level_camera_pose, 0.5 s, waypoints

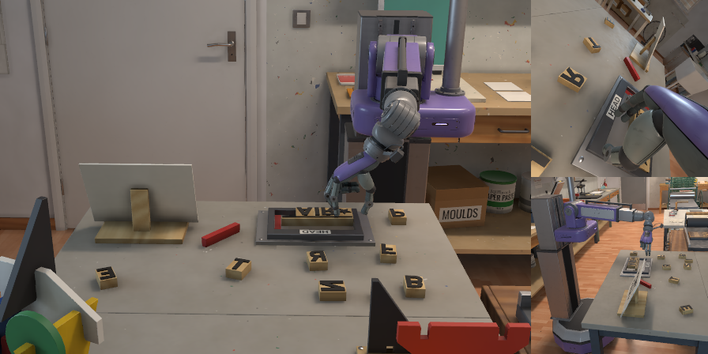R 192 592 1415, 6 100 0, -99 6 8, 47, tips 15 16 122, 23 78 122, 6 78 123, -8 32 78, -18 32 70. Base. Camera 673, 0 34 94, 100 0 0
R548648604506600500401506508047t500500500i500500500m500500500r500500500l500500500 B500500500

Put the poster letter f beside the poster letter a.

R567651583498600500401498513047t500501500
